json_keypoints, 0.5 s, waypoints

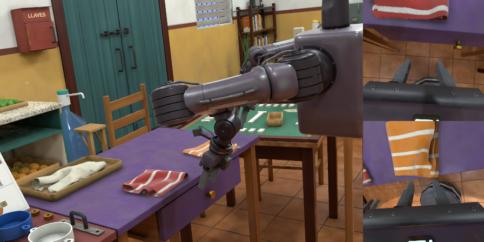R 521 -249 898, 16 39 -91, -16 -89 -42, 39. L 425 132 821, 44 0 -90, 1 -100 0, 53. Base. Camera -303 1178 1341, 59 -77 -24, -80 -58 -11
{"right": {"points": [501.9, -295.9, 1006.2, 525.9, -222.4, 909.8, 516.2, -275.1, 885.2]}, "left": {"points": [372.2, 131.5, 929.1, 424.7, 95.3, 821.1, 424.3, 168.4, 821.1]}, "base": [0.0, 0.0, 0.000]}

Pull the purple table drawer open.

{"right": {"points": [581.6, -203.4, 1030.9, 602.4, -164.1, 914.2, 589.3, -231.6, 909.5]}, "left": {"points": [423.2, 13.1, 877.4, 468.8, -23.9, 766.5, 468.7, 49.1, 766.2]}, "base": [0.2, -0.1, 0.000]}
